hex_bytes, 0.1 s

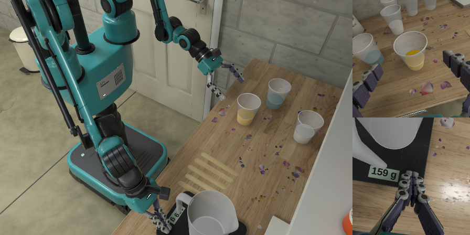R -35 805 314, 41 87 -28, -56 0 -83, 0. L 215 725 792, 66 50 -56, -65 0 -76, 116. Camera 844, 0 74 67, 100 0 0

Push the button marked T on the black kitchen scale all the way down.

81C8057D9800800800FFF800800800800800800000
